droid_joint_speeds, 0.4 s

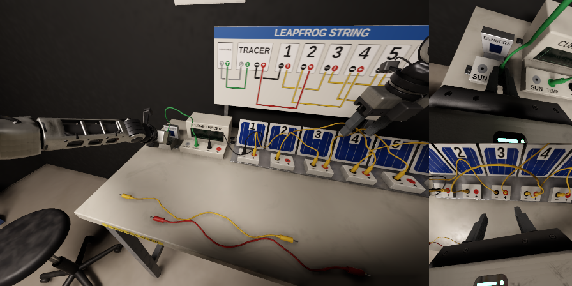R joints 134 68 -123 96 100 -83 25, 468 -391 219, 26 0 -97, 0 -100 0, 59. L joints 93 38 -118 76 58 -23 53, 673 213 50, 73 -20 -65, -26 -97 0, 11. Torso joints 427. Base. Head 0 37. Camera 125 -1 435, 80 0 -60, 0 -100 0

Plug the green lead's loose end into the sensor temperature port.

[0.00, 0.00, 0.00, 0.00, 0.00, 0.00, 0.00, 0.47, -0.01, 0.01, 0.01, 0.01, -0.05, 0.02, 0.02, 0.95, 0.000, 0.000, 0.000, 0.000, 0.00, 0.00]
